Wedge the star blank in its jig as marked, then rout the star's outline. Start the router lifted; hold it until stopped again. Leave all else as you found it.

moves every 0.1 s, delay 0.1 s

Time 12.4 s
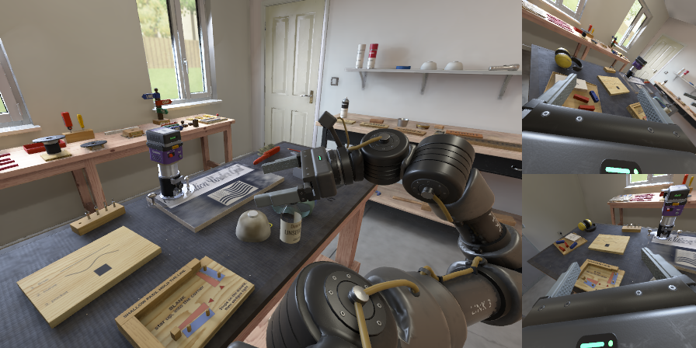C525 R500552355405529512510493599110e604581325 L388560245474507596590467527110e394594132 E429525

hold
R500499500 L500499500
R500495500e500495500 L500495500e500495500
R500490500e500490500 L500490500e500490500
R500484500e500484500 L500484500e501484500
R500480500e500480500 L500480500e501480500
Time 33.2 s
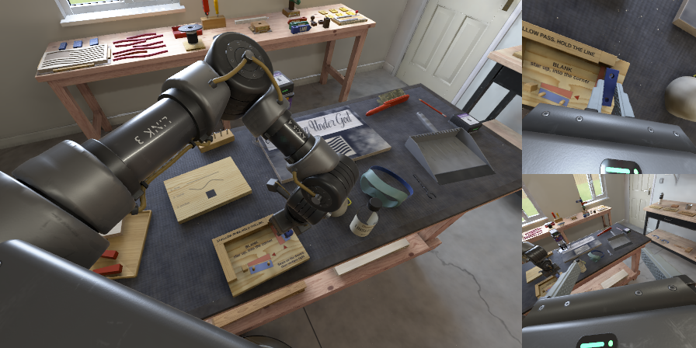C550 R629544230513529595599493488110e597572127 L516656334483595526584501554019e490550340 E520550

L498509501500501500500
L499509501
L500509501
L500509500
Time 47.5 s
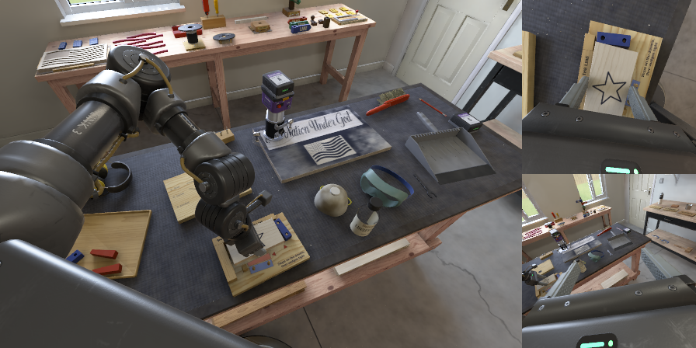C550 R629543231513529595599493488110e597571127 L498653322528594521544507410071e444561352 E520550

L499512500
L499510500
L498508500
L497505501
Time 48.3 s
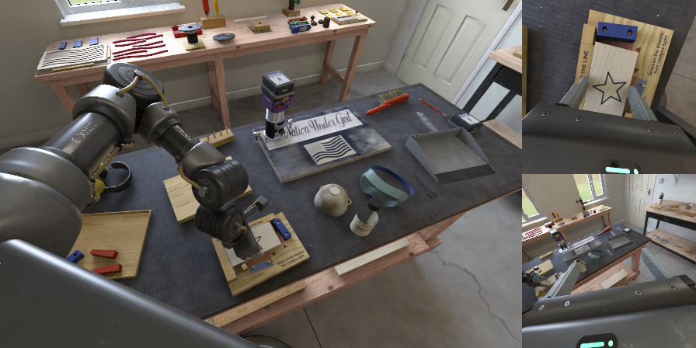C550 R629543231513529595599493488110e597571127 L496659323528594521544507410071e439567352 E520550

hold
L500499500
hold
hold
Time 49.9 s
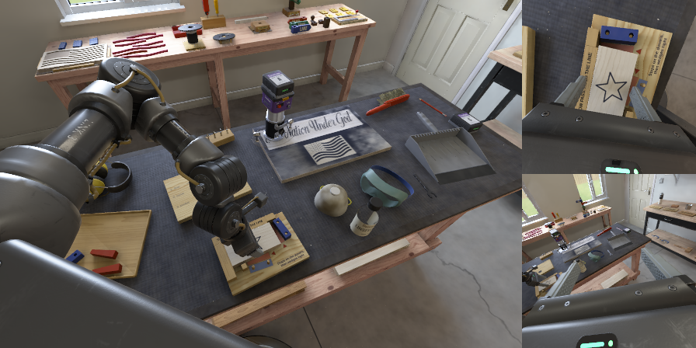C550 R629543231513529595599493488110e598571127 L496654324528593522544508410080e439562352 E520550

L500488499
hold
hold
hold
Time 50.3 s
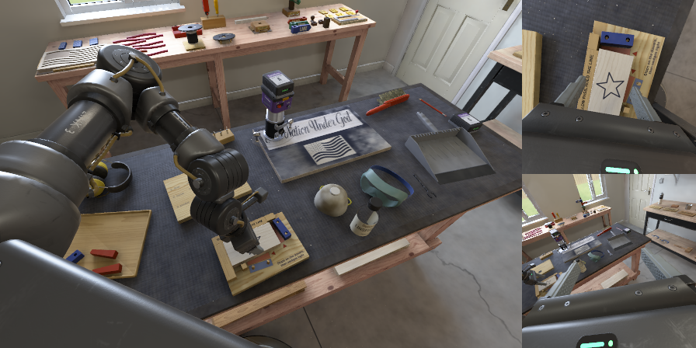C550 R629543231513529595599493488110e597571127 L496651323528593522544508410080e441559352 E520550

L496497504500500500460
L492493509500499501460
L483487518500497501460
L473482525500495502465e462475498
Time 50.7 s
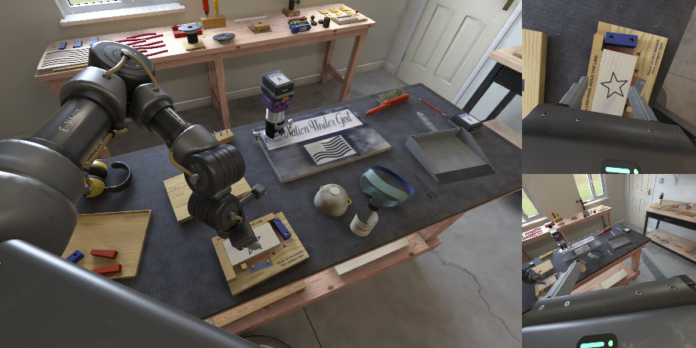C550 R629543231513529595599494488110e597571127 L492649327527594522545508411057e435556352 E520550

L463479528500494503500
L455479527500493505500
L449482523500493505500
L447485519501493506500
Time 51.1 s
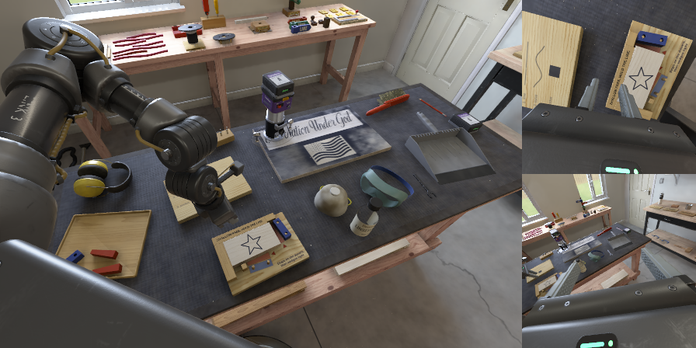C550 R629543230513529595599493488110e597572127 L476641337520595524552511415036e416547349 E520550

L444489515501493506500e451485481
L443491512501493507500
L441493509501493507500
L441494506501493506500
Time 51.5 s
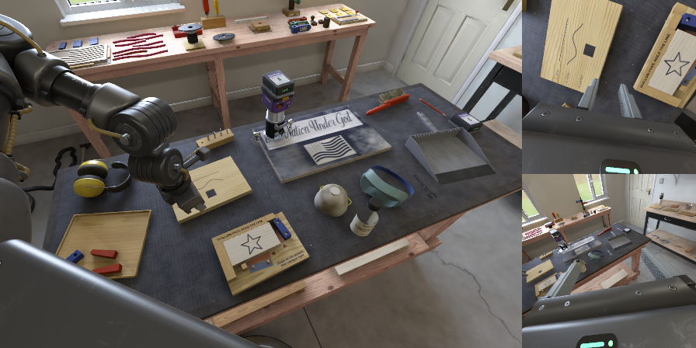C550 R629543230513529595599494488110e597571127 L454637342509596527559517421036e396542340 E520550

L441496503501493505500
L441497500500493504500
L442500495500493503500
L443503492500494502500
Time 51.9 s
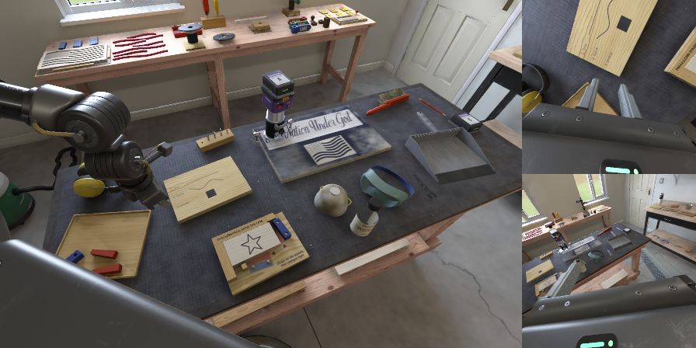C550 R629543230513529595599493488110e598571127 L431636342502596528565520427036e374545323 E520550

L445507486500494500500
L447509483499495498500
L449512478499495497500
L450513475499495496500e467523416
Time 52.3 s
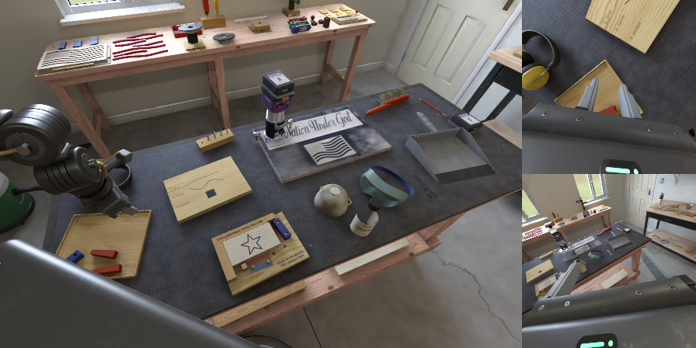C550 R629543231513529595599493488110e598571127 L410639336502596527571518431036e355555295 E520550

L452515473499495495500e475520414
L453515472499496494500e484518414
L455517472500496493500e493519417
L457519472500495492500e500518425
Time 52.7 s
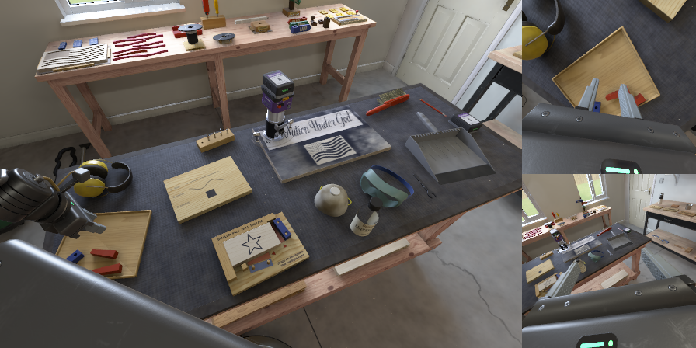C550 R629543231513529595599493488110e598571127 L391645325508596526576511436036e348563261 E520550

L461521473500494491500
L466520476501494491500
L476515482501496492500
L486511489501497494500
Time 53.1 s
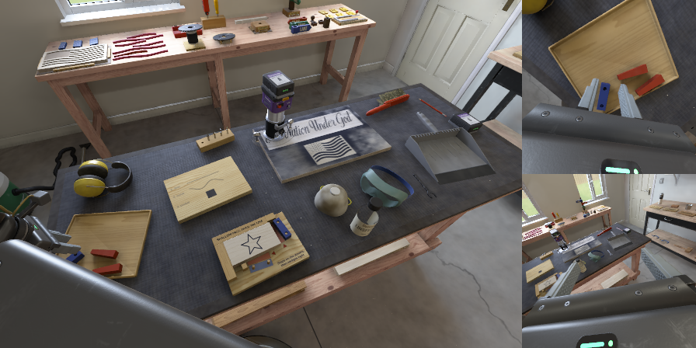C550 R629543231513529595599493488110e598571127 L378653315518594528581502441036e350567240 E520550

L494506495
hold
hold
hold
L500504500
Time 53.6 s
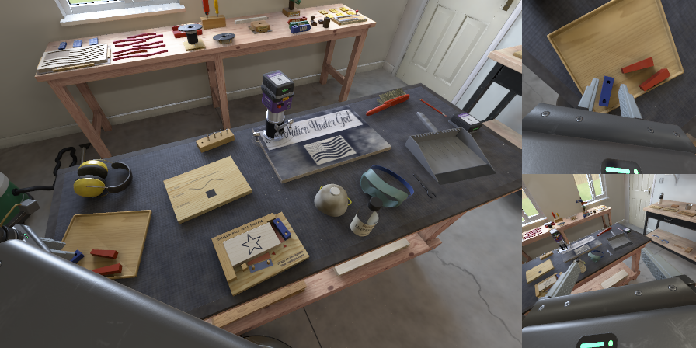C550 R629543231513529595599493488110e598571127 L376654314520594528582500443036e351568238 E520550

L500509500
L500515500e502511502
L500518500
L500516500
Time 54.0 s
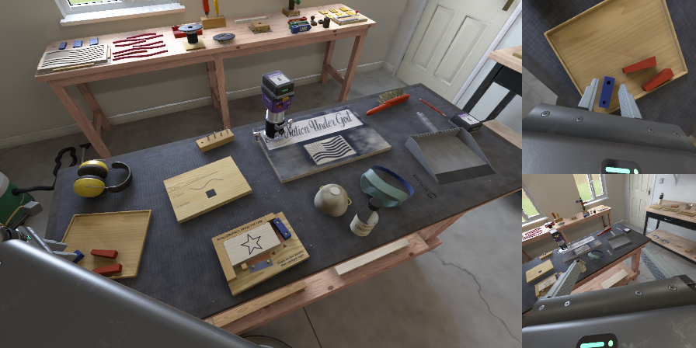C550 R629543231513529595599493488110e597571127 L376658314520594528582500443036e351571238 E520550

L500512500
L501506500
hold
L500500500
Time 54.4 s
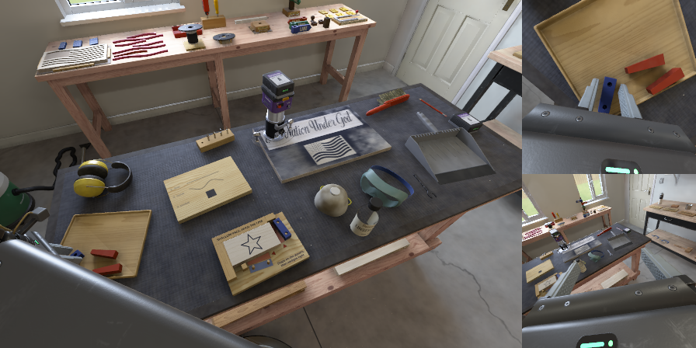C550 R629543231513529595599493488110e598571127 L376663314520594528582500443036e351573239 E520550

hold
hold
L500500500500500500464
hold
hold
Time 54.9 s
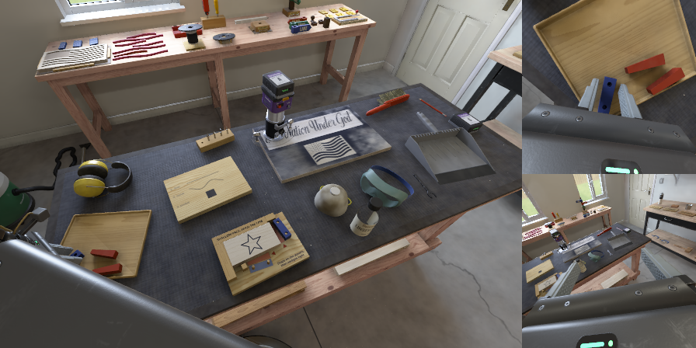C550 R629543231513529595599493488110e598571127 L376663314520594528582500443022e351573239 E520550

hold
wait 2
L500498500
L500495500
L500490500
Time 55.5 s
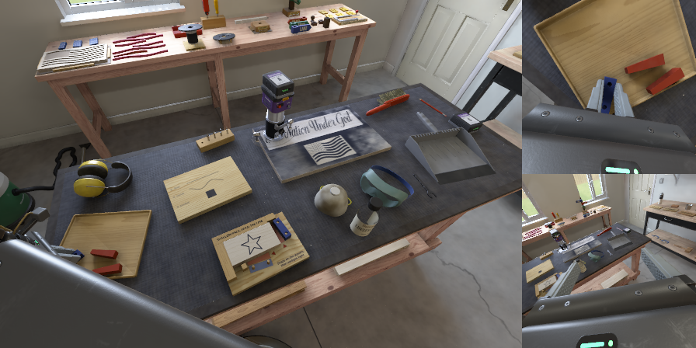C550 R629543231513529595599493488110e598571127 L376662314520594528582500443019e351572239 E520550

L500484500
L500483500
L500486500e500496499
L500492500
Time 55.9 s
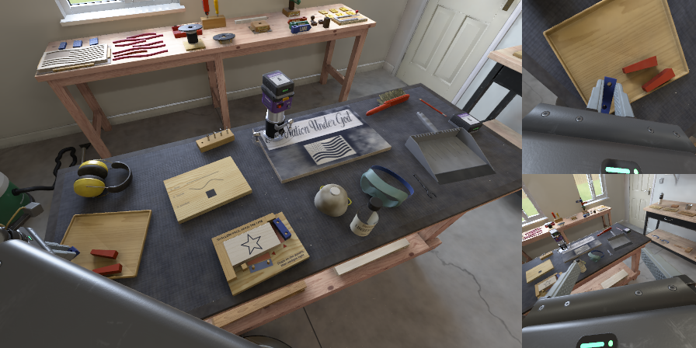C550 R629543231513529595599493488110e597571127 L376656314520594528582500443019e351569238 E520550

hold
L500499500
hold
hold
L502496505499500501500
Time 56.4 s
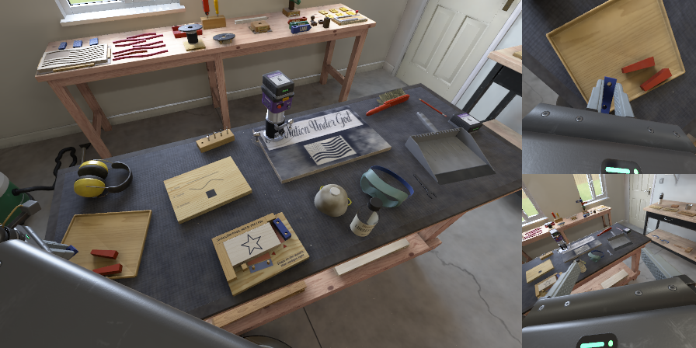C550 R629543231513529595599493488110e597572127 L376655314520594528582500443019e351569237 E520550

L505491511499499503500
L511483522499499505500
L519478531500499507500
L529475536500501507500e494488555
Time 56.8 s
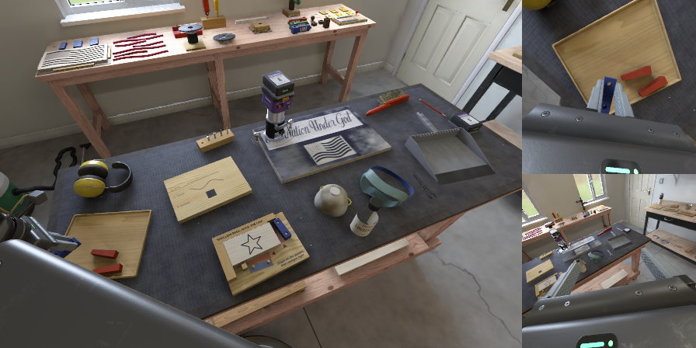C550 R629543231513529595599493488110e598572127 L380650321514595528582504444019e349566248 E520550

L538477534500502507500e497487563
L546480530500503506500e502485570
L551484526500504505500e508484575
L554488522501505504500
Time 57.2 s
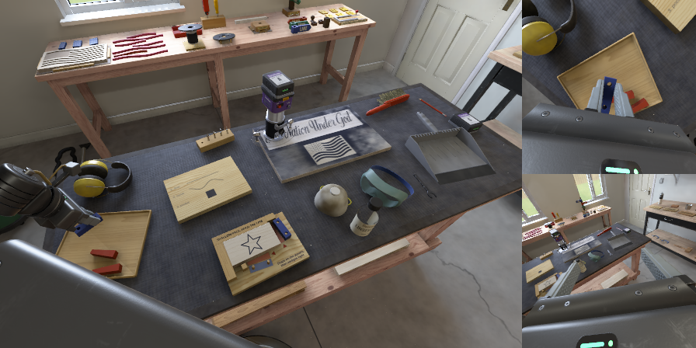C550 R629543231513529595599493488110e598571127 L399641335506596527579512440019e349560275 E520550

L556491519501506503500
L557492517501506503500
L558492516500506503500
L559493513500506502500
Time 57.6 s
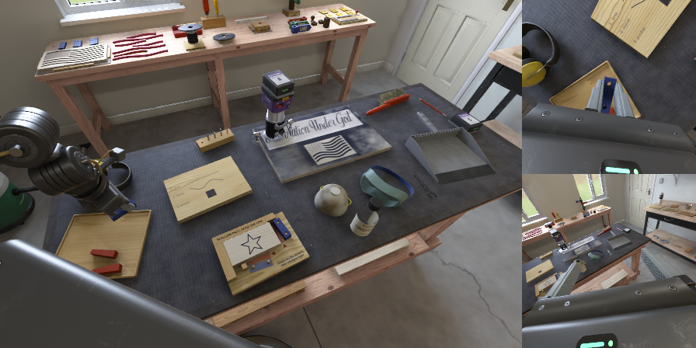C550 R629543231513529595599493488110e598571127 L419638341504596528574516434019e360552306 E520550

L560494510500507502500e556481571
L560495505500507501500e562482565
L561496501500508500500
L561498495500508499500
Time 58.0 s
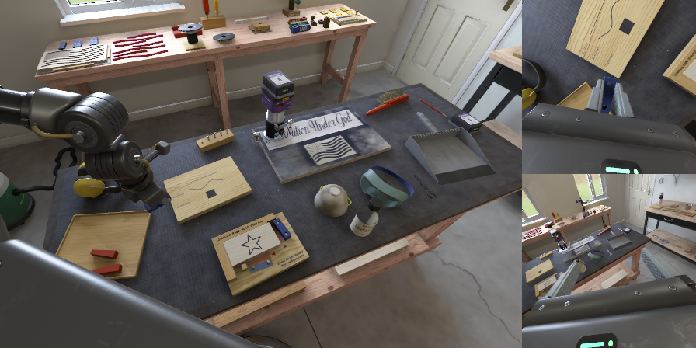C550 R629542231513529595599493488110e598571127 L445635343506596528566517427019e384545332 E520550

L562500490499509498500
L560502484499509497500
L558504480498509496500e563500527
L556505475498509495500e563503522
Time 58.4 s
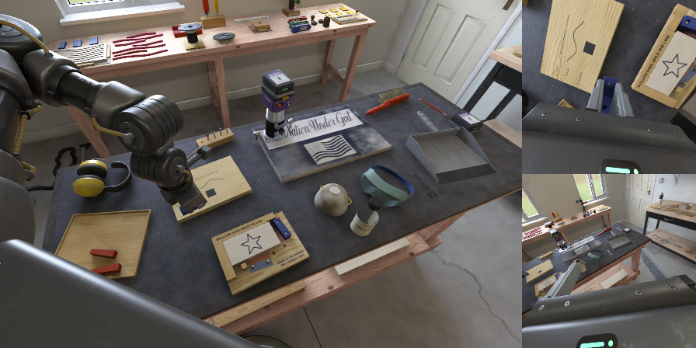C550 R629543231513529595599493488110e598571127 L466636338512596525558514420019e410544347 E520550

L555506472498509494500e561506517
L554507469497510494500
L553508468497510494500
L551513467497510494500
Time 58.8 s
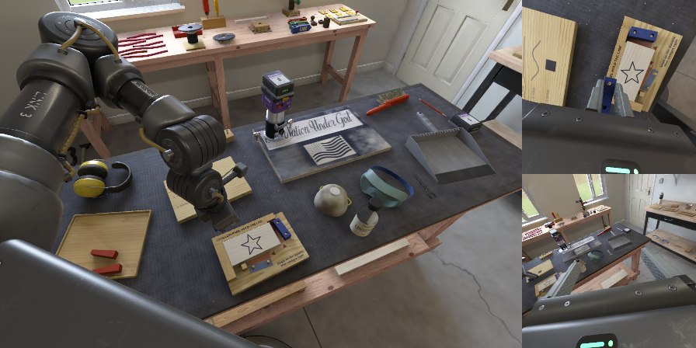C550 R629543231513529595599493488110e597572127 L488640327521596520548507413019e433548352 E520550

L547518466497510494500
L538525467497510494500
L527529469498509495500
L515526477499507496500
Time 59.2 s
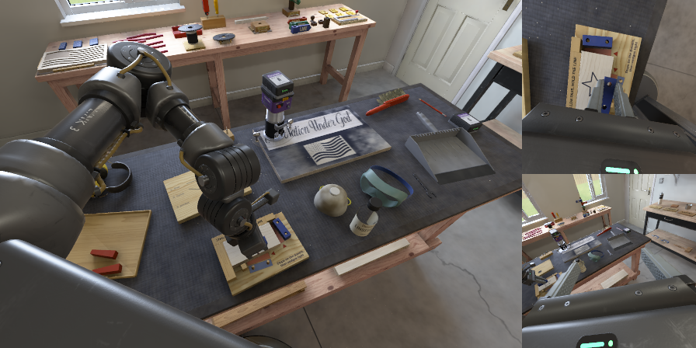C550 R629543231513529595599494488110e597571127 L503649314530594513537501407019e448562352 E520550

L507519486499505498500e504523496
L502510494e500509498
Le500502499
hold
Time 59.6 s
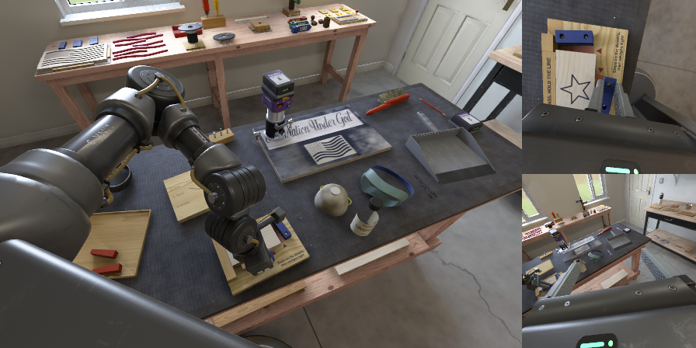C550 R629543231513529595599493488110e598571127 L505654310533594511533500405019e450568351 E520550

hold
hold
L499503500
L499507500
L499509500
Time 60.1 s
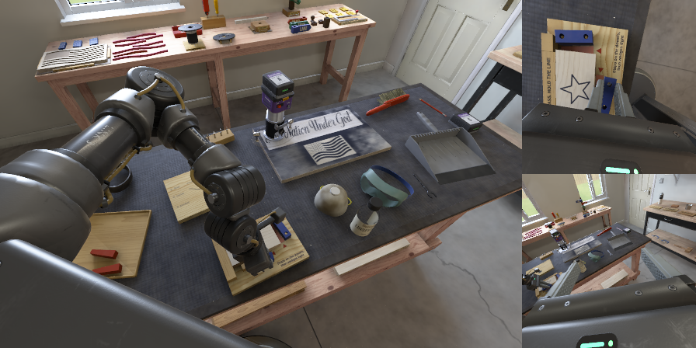C550 R629543231513529595599493488110e597571127 L505654310533594511533500405019e449569351 E520550

L499510500
L499510500
L500509499
L500508500
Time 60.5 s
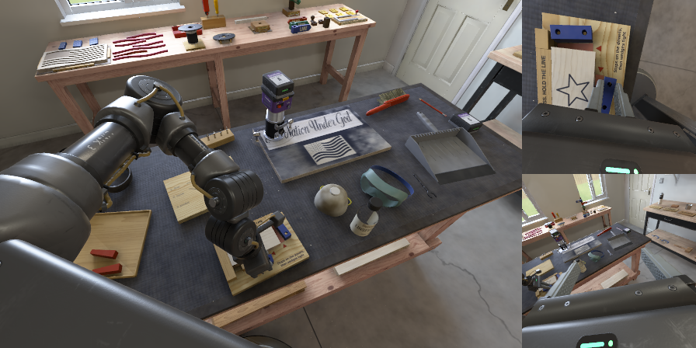C550 R629543231513529595599493488110e597571127 L505658310533594511533500405019e447574350 E520550

L500506500
hold
hold
hold
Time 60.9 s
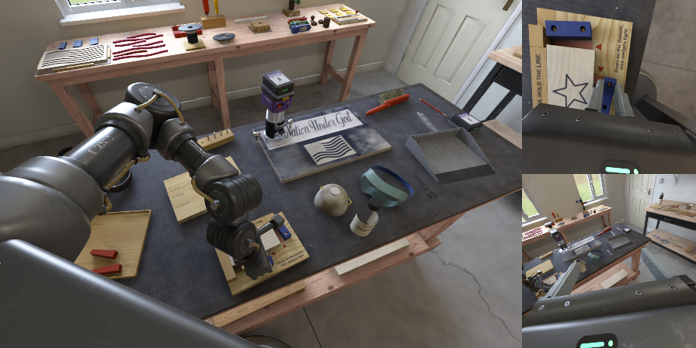C550 R629543231513529595599493488110e597571127 L505660310533594511533500405019e446575350 E520550

L500500500500500500510
L500500500500500500505
hold
hold
L499498500
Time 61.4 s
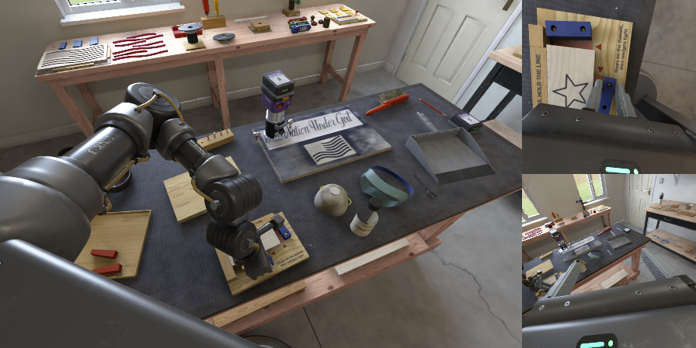C550 R629543231513529595599493488110e597571127 L505660310533594511533500405024e446575350 E520550

L499495500
L500490500
L500485500
L500484500
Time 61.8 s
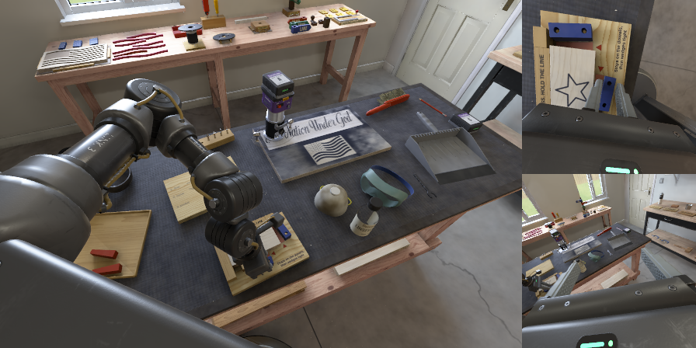C550 R629543231513529595599493488110e598571127 L505657310533594511533500406024e447572350 E520550

L500486500
L500491500
hold
hold
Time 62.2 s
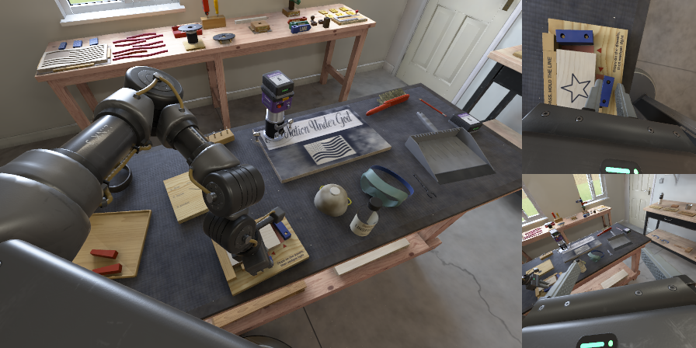C550 R629543231513529595599493488110e597571127 L505653310533594511533500405024e449568351 E520550

hold
L500497506501500500510
L498492513501500501500
L488485524502500503500
L477481532502500504500
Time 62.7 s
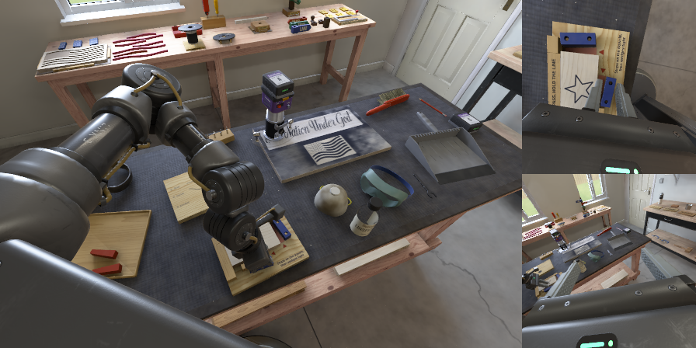C550 R629543231513529595599494488110e597571127 L504651313532594512533501405031e446564352 E520550

L464480535503500505500
L455482533503500505500e446473497
L448483530503500505500
L446485527503500505500
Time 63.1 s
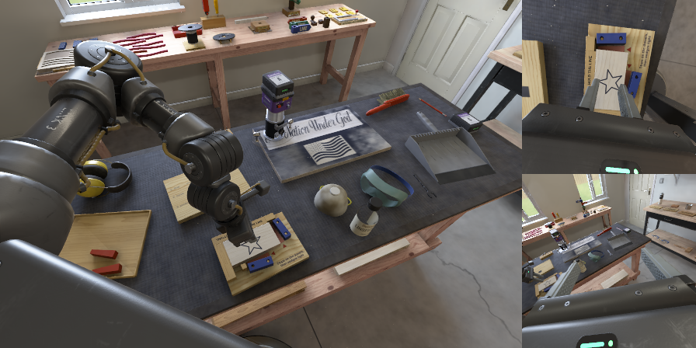C550 R629543230513529595599493488110e597571127 L490644326526595516532507406034e425553351 E520550

L445486525503500506500
L445488523503500506500
L443490520503500505500e437489472
L441493515502500504500
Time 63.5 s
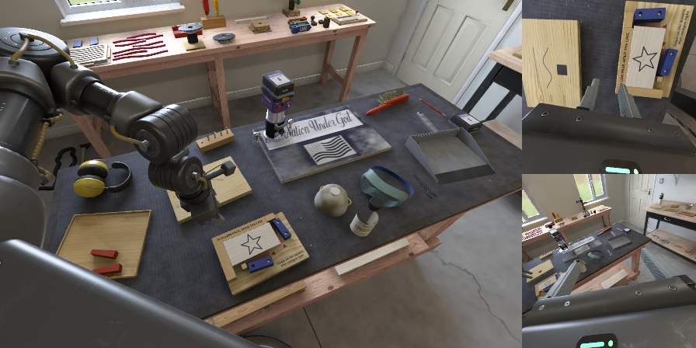C550 R629543230513529595599493488110e597572127 L468638336519596519531513406034e399549343 E520550

L440497506501501502500
L439502498500502501500
L442509487498503499500
L446514479497504498500
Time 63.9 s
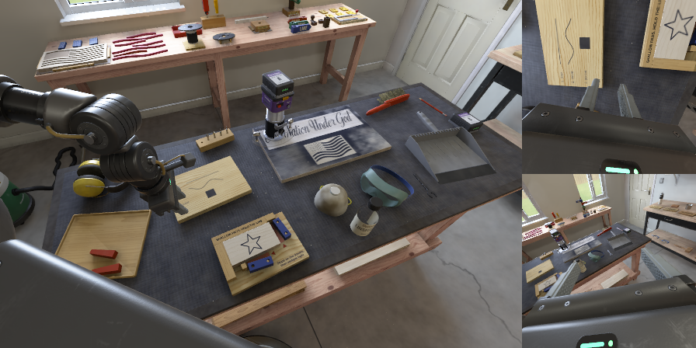C550 R629543231513529595599493488110e598571127 L444637337517597520529514405034e372551322 E520550

L451517471496504497500
L455519467496504496500
L458520463496504494500
L460520460496504494500
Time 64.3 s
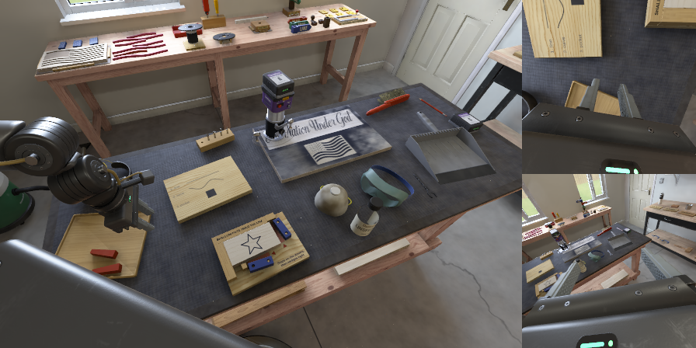C550 R629543231513529595599493488110e598571127 L426644326523596514525508403034e354555293 E520550

L464519459497504494500e479502429
L471517461497504494500
L480513471498502495500
L488508481498502497500
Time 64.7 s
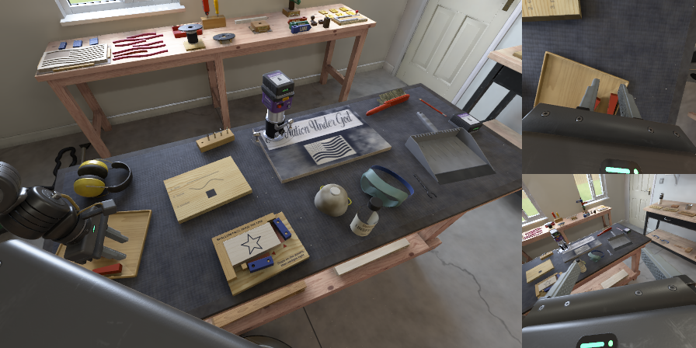C550 R629543231513529595599493488110e598571127 L412652310531595508520502402034e348556270 E520550

L495504491499501498500
L498502497
hold
L500500500
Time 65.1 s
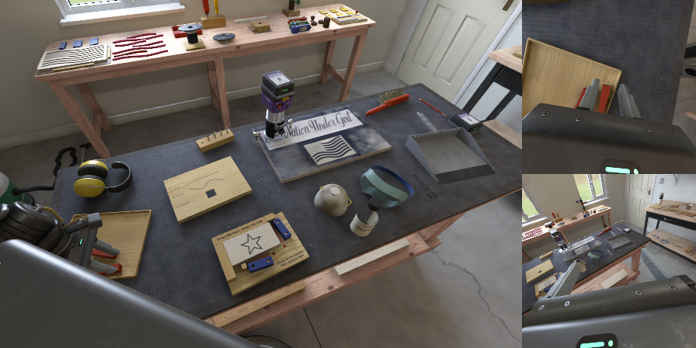C550 R629543230513529595599493488110e598571127 L410653307534594507519500402034e348556266 E520550

hold
L500502500
L500506500
L500512500
L500518500e502499516
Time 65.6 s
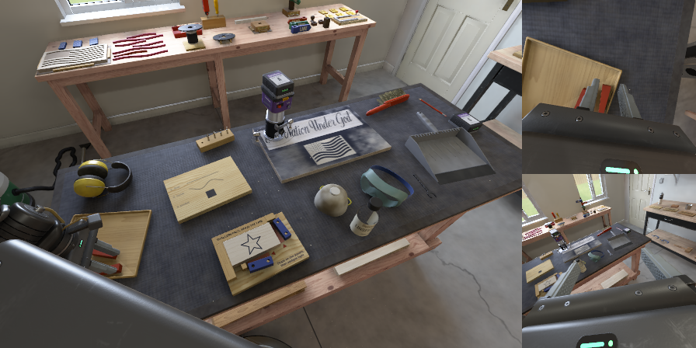C550 R629543231513529595599493488110e597571127 L410655307534594507519500402034e348556268 E520550

L500518500500499500500e503497519
L500515500e502496517
L500509500
hold
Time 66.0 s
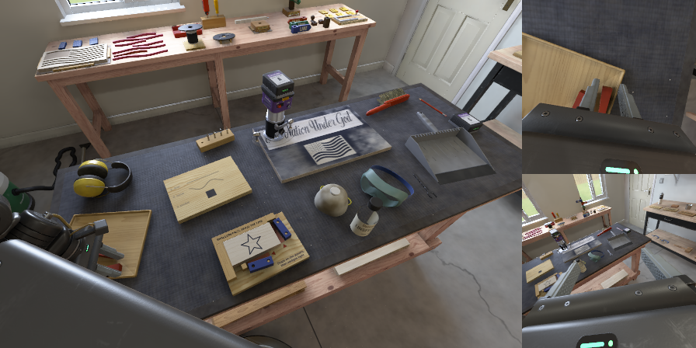C550 R629543230513529595599493488110e598571127 L410661306534594507520500402034e349555274 E520550

hold
L500500500
hold
hold
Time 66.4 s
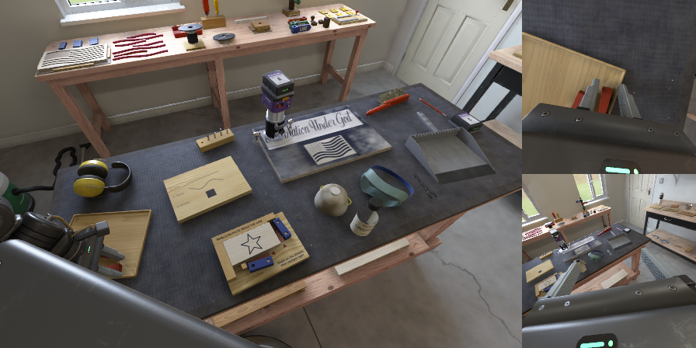C550 R629543231513529595599493488110e598571127 L410662307534594507520500402034e349555274 E520550

hold
L500500500500500500466
hold
hold
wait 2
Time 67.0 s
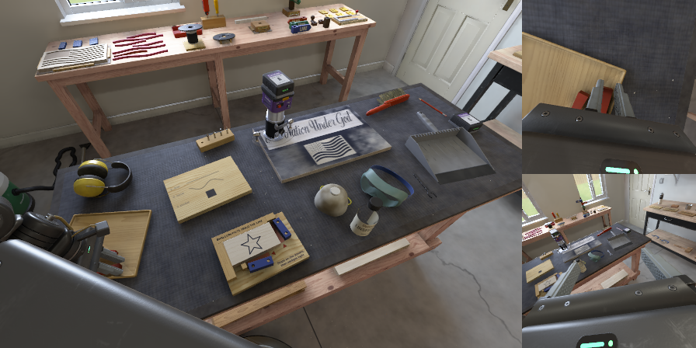C550 R629543231513529595599493488110e598571127 L410662307534594507520500402017e349555275 E520550

hold
L500498500
L500495500
L500490500e499494497
L500484500
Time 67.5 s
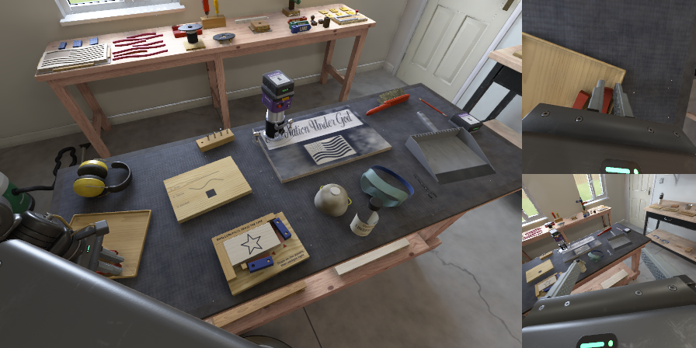C550 R629543231513529595599493488110e598571127 L410660307534594507520500402017e348554273 E520550

L500483500
L500486500
L500491499
hold
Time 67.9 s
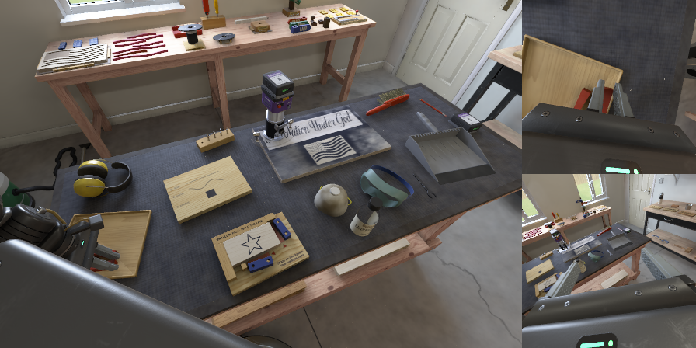C550 R629543231513529595599493488110e598571127 L410654307534594507520500402017e348552270 E520550

hold
hold
L501495504500500501500
L502489509501499502500
L505479517502498504500
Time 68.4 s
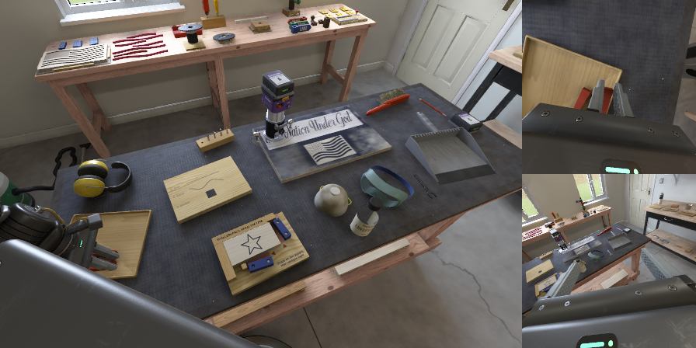C550 R629543231513529595599493488110e598571127 L410653307533594507520500402017e348552270 E520550

L509471524503497506500
L515466533503496507500
L520468538504495508500
L527474542504495507500
